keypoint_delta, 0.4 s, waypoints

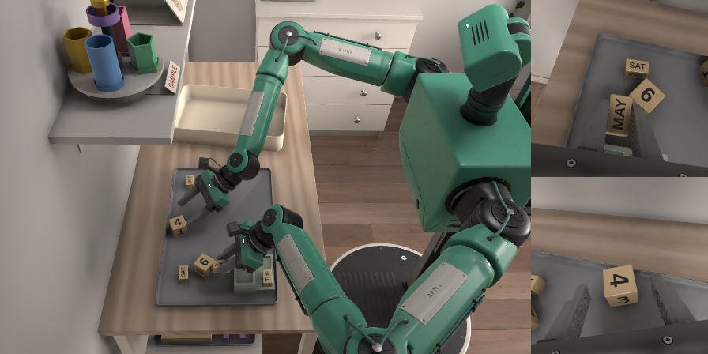R -183 987 744, -74 58 -34, -42 0 91, 66. L -73 957 566, -66 75 -6, -8 1 100, 23. Base. Camera 1060, 3 75 67, 100 -4 0

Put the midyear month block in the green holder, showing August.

R500500500 L536495483522501547500502594 B500500500
